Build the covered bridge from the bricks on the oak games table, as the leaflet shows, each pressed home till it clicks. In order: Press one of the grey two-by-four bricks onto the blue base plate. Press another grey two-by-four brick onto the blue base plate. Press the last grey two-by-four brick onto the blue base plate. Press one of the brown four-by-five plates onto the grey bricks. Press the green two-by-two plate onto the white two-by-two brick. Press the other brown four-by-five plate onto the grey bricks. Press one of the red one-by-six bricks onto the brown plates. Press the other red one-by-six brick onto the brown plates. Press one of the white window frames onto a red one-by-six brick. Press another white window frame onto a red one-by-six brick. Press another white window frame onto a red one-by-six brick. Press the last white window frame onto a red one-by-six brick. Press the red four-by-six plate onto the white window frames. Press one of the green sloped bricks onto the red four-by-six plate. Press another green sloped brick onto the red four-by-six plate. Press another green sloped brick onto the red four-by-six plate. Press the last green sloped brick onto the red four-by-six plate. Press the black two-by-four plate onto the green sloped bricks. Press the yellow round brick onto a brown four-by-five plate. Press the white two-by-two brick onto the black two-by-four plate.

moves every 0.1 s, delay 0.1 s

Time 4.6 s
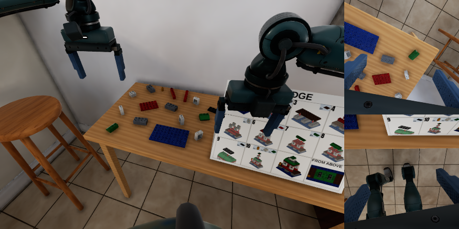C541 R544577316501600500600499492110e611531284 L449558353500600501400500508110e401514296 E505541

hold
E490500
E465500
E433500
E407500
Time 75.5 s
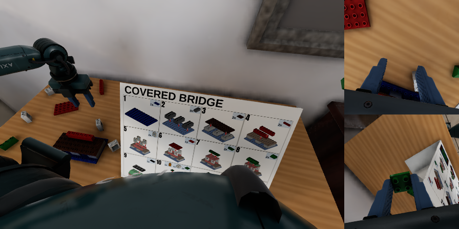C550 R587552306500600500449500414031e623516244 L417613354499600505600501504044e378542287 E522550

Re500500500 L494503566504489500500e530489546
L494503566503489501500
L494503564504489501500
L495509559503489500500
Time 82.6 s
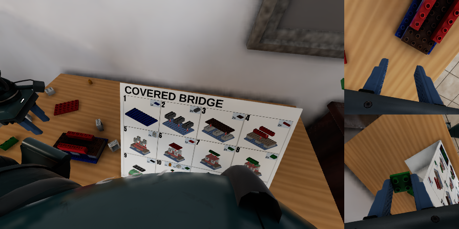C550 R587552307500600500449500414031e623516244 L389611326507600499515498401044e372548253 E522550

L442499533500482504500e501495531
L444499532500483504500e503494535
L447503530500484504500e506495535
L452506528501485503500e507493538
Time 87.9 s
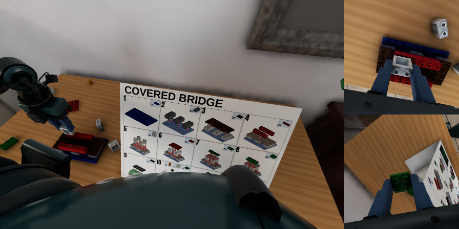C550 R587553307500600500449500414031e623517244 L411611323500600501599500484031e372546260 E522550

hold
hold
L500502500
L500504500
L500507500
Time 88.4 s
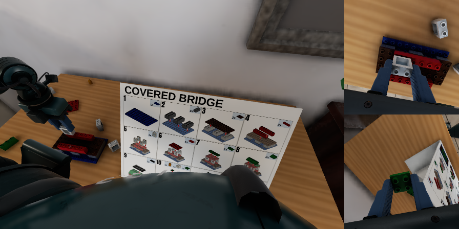C550 R587552307500600500449500414031e623516244 L411611323500600500599500484031e372546260 E522550

L500510500
hold
hold
L499508500
L499506500
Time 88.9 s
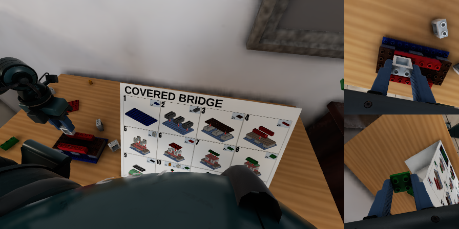C550 R587553307500600500449500414031e623517244 L411611323500600501599500483031e372546260 E522550

Le500504499
hold
hold
hold
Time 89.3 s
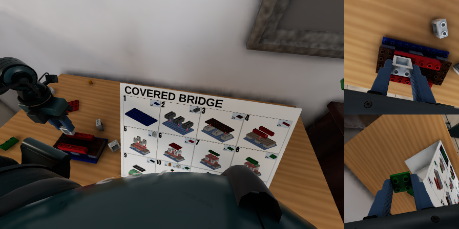C550 R587553307500600500449500414031e623517244 L411611323500600501599500483031e372547260 E522550

L500502500
L500500500
hold
L500500501
L500502501
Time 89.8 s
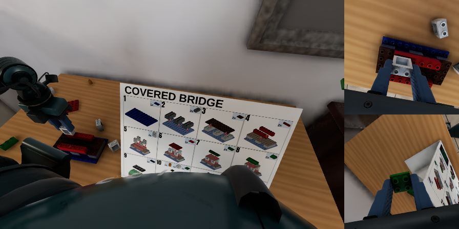C550 R587553306500600500449500414031e623517244 L411611323500600500599500484031e372547259 E522550

L500504501
L500506500
L500508499
L500507499
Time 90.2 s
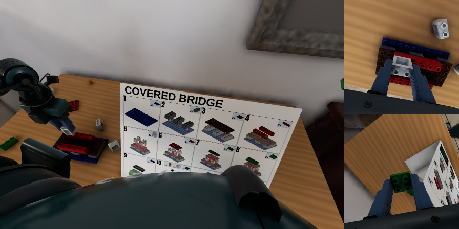C550 R587553307500600500449500414031e623517244 L411613323500600500599500484031e372547260 E522550

L500506499
L500504499500500500500
L500502499
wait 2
L500500500
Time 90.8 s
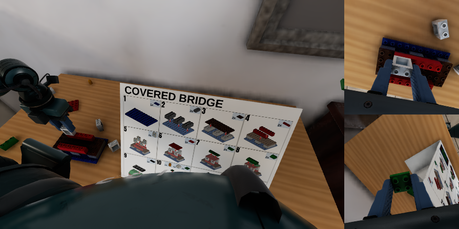C550 R587553306500600500449500414031e623517244 L411612323500600501599500484031e372547260 E522550

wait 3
L500500500500500500510
L500500500500500500507
hold
hold
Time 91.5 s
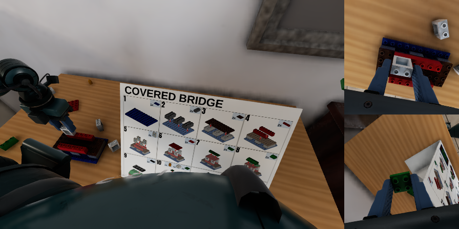C550 R587553306500600500449500414031e623516244 L411612323500600501599500484038e372546260 E522550

hold
L500492500
L501483501500501500506
L509479514500504500500
L520480531500508500500
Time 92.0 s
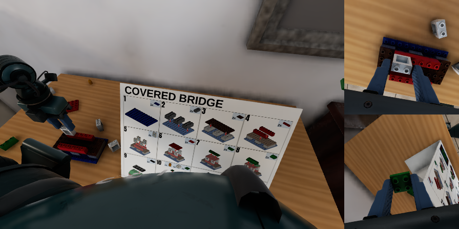C550 R587553306500600500449500414031e623517244 L412609323500600501599500483041e372546259 E522550

L530487547500511500500
L535495555500513500500
L538499558500513500500
L538500558500513500500
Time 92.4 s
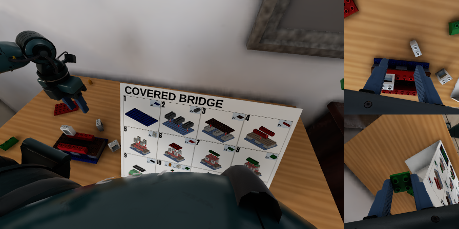C550 R587553306500600500449500414031e623517244 L423603341500600500595500469044e376542282 E522550

L539501559500513500500e539487561
L538503558501513500500e543489555
L534511554501513500500e545493548
L530523547501513500500e544504541
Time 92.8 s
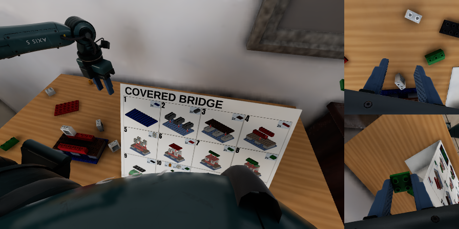C550 R587553306500600500449500414031e623517244 L439604365500600500588500452044e392538307 E522550

L519528531501509500500e531507525
L507527513501505500500
L499517503
L499507500501501500500
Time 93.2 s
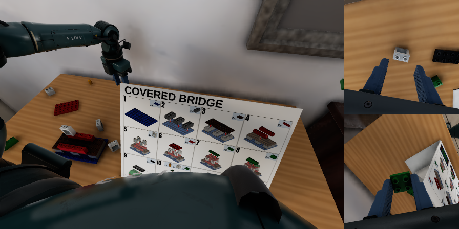C550 R587553306500600500449500414031e623517244 L447613378500600500580500440044e405539319 E522550

hold
hold
L499513500
L499524501
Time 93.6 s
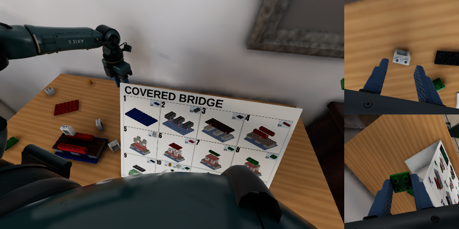C550 R587553306500600500449500414031e623517244 L447615379500600501580500440044e405540319 E522550

L500526500
L500519500500500500460
L500510500500500500460
L500503500500500500462
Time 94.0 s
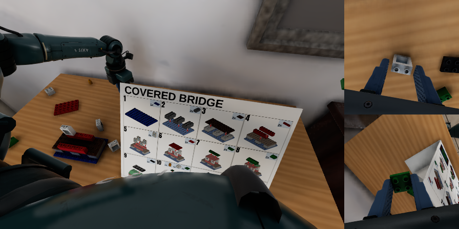C550 R587553306500600500449500414031e623516244 L447624379500600500580500440038e407543321 E522550

hold
L500499499
L498490495500498500500
L495480487500496500500
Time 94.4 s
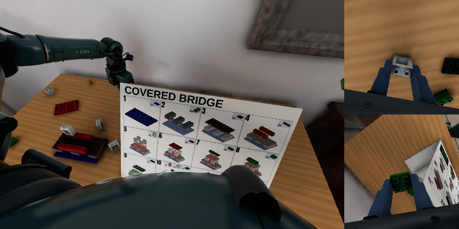C550 R587553306500600500449500414031e623517244 L447625379500600500580500440031e407543321 E522550

L489476470500492500500
L484478453500488500500
L480483443500486500500
L479485441499486499500
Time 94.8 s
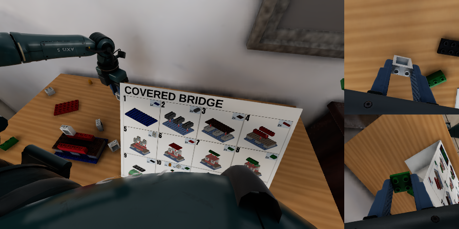C550 R587553306500600500449500414031e623517244 L443616367500600501586501448031e396540312 E522550

L479487441499487499500
L480487441499487500500
L480488441499486500500
L480489443499487500500
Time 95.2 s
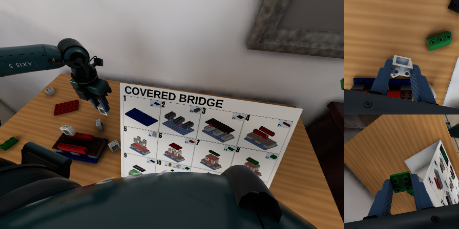C550 R587553306500600500449500414031e623517244 L435610342500600501594500466031e380541291 E522550

L482494450499489500500e484508448
L487499462499491500500e490510459
L493505480e496505479
L497508492e499500493
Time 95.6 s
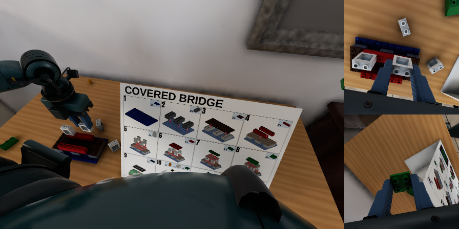C550 R587553307500600500449500414031e623517244 L428608322500600501598500482031e373544271 E522550

Le500499500
L500502500
hold
hold
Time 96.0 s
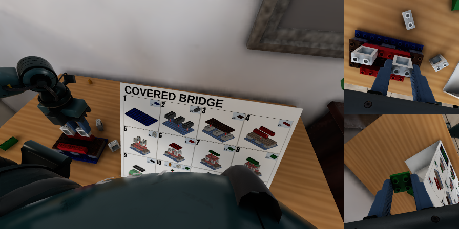C550 R587552306500600500449500414031e623516244 L427610320500600501599500483031e373544269 E522550

hold
L500503500
L500505500500499501500
L500506500
L500506500500500500500
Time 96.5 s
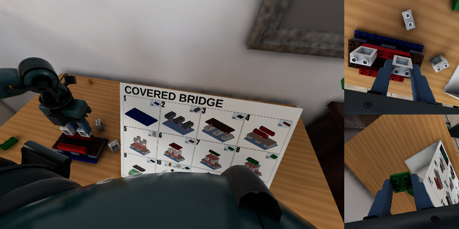C550 R587552306500600500449500414031e623516244 L427611320500600501599500483031e373544269 E522550

L500506500
L500507500
L500506500
hold
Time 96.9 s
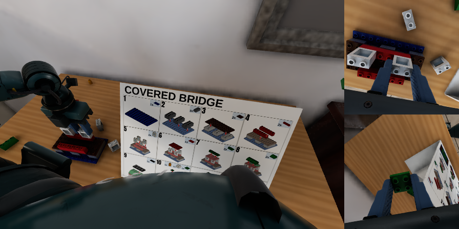C550 R587552307500600500449500414031e623516244 L427612320500600501599500483031e373544270 E522550

L500504500
L500502500
hold
hold
L500500500
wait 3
L500500500500500500510
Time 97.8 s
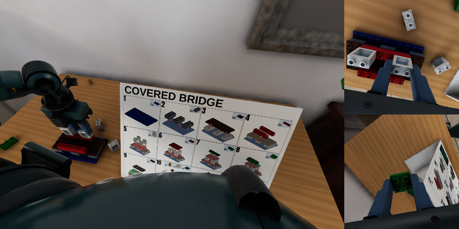C550 R587552306500600500449500414031e623516244 L427612320500600501599500483031e373544270 E522550

L500500500500500500507
hold
hold
hold
L500492500500501500500
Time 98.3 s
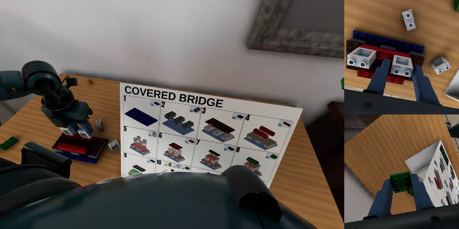C550 R587552306500600500449500414031e623516244 L427612320500600501599500483038e373544270 E522550

L500483501500503500506
L501478509500514500500
L502480521500529500500
L503488531500538500500
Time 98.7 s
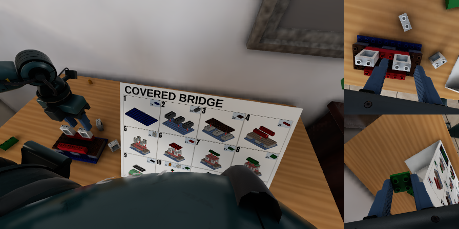C550 R587552307500600500449500414031e623516244 L427605323500600501595500470044e373544270 E522550

L504498534500541500500
L504512531500541500500
L503523525500541500500
L501527514500532500500
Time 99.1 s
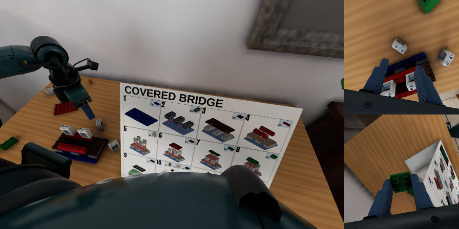C550 R587552306500600500449500414031e623516244 L429607336500600500563500422044e376542281 E522550

L500524506500522500500
L500515501501511500500
L500506500
hold
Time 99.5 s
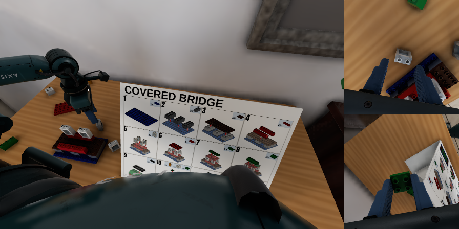C550 R587552306500600500449500414031e623516244 L429615338500600501539501408044e378542286 E522550

L500500500500500500500
hold
L500501500
L500510499500501500500
L501522498500503500500
L501525499
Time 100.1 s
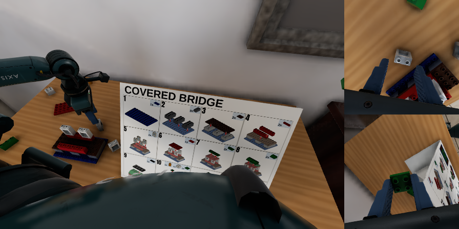C550 R587552307500600500449500414031e623516244 L429616338500600501539501408044e378542286 E522550

L501520500500501500460
L500511500500500500460
L500505499500500500462
L500501500500500500500
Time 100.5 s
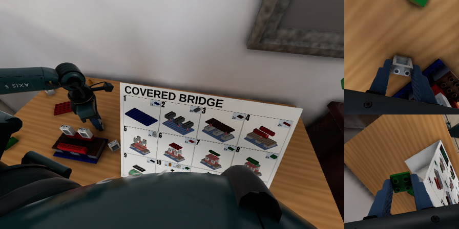C550 R587552306500600500449500414031e623516244 L429625338500600501536501407031e379542289 E522550

hold
L500491500500497500500
L500478500500492500500
L498461498500484500500
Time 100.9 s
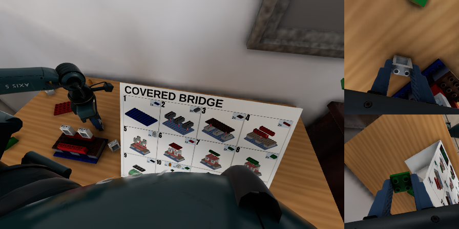C550 R587552306500600500449500414031e623516244 L429624338500600501538501407031e379542288 E522550

L495449494500477500500
L488448485500473500500e490503470
L481454474499471500500e488510460
L473464463499471500500e488514450
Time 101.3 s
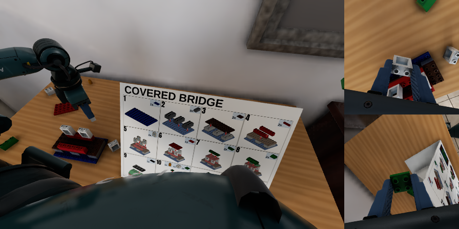C550 R587552306500600500449500414031e623516244 L427604335500600501563501422031e376542280 E522550

L468477457499471500500e490511441
L467499457499471500500e495511438
L470518460499471500500e500510440
L480531472500475500500e503506457
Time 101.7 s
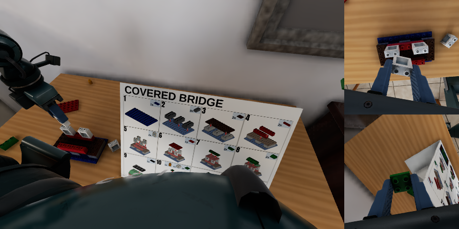C550 R587552307500600500449500414031e623516244 L415595319500600501589500455031e372547257 E522550

L490535486500480500500e502500478
L497527496500488500500e501500494
L499516499
L500507500
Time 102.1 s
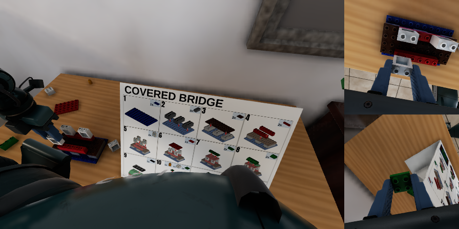C550 R587552306500600500449500414031e623516244 L409608311500600501598500483031e373548245 E522550

L500503500500500500500
hold
hold
L500501499
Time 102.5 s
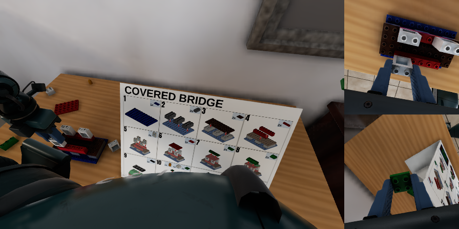C550 R587553306500600500449500414031e623517244 L409610311500600501599500483031e373549245 E522550

L500503499
L500505499
L499506500
L500507500
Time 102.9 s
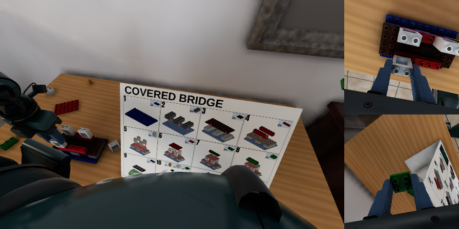C550 R587553307500600500449500414031e623517244 L409611311500600501599500483031e373549245 E522550

L499510500500500500500
hold
hold
L499508500
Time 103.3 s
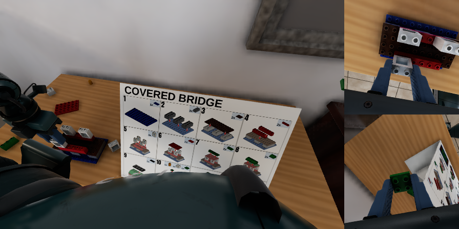C550 R587553307500600500449500414031e623517244 L409611311500600502599500483031e372548245 E522550

L499507500
L499506500
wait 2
L499503500
L499500500
L500499500
